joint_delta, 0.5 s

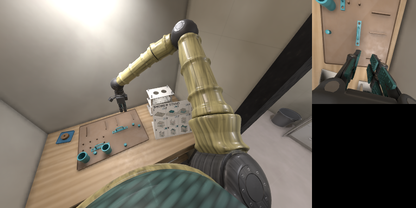R joints 121 30 36 102 -65 -49 -20, 760 -178 216, 2 4 -100, 94 -34 1, 28. Torso joints 774. Base. Head -36 43. Camera 118 -48 827, 59 -42 -68, -58 -81 0

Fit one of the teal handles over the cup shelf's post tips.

R444416514495460528502500 B500500500 E501500
